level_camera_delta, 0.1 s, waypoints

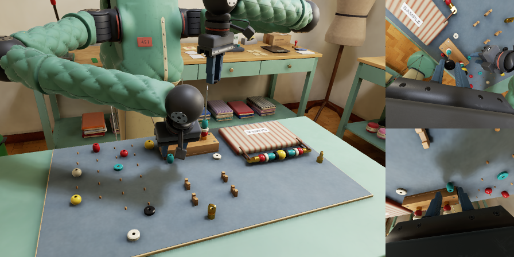R -40 435 665, -15 89 44, -95 0 -32, 39. L 69 249 765, 0 100 0, -59 -1 -81, 25. Camera 500, 2 48 88, 100 -4 0

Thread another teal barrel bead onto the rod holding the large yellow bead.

R500499500500500500500 L486495510500499499496
